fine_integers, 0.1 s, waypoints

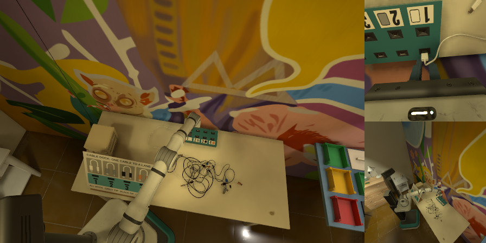R 835 174 812, 22 15 -96, -50 87 2, 14. Base. Camera 173 -166 2194, 41 26 -87, 62 -78 6
83541,17396,81207,-7391,27875,1230,1425,0,0,0

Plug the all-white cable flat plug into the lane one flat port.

83633,17384,80963,-7434,27902,1104,28,-31,0,-2
